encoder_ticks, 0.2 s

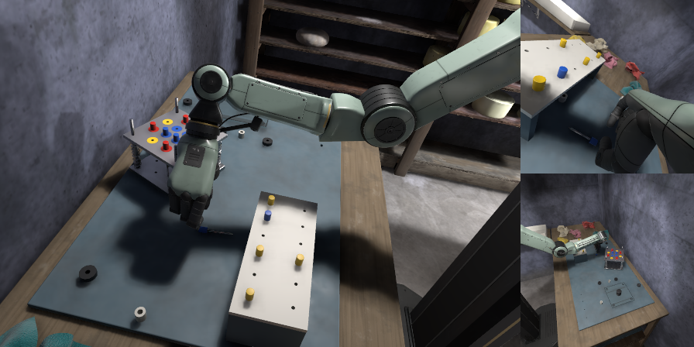R joints -7 40 60 37 -93 -78, 687 202 947, 0 0 -100, 1 100 0, 10, tips 22 36 129, 24 77 130, 7 52 89, -13 48 79. Torso joints 732. Base. Camera 547 664 1493, 5 -75 -66, -98 -17 12
1966,2499,2729,2466,990,1161,10,22,36,129,24,77,130,7,52,89,-13,48,79,732,0,0,2048

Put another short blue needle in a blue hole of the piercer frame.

1967,2505,2686,2467,1008,1125,11,22,35,129,24,78,130,7,52,89,-13,49,79,732,0,0,2048
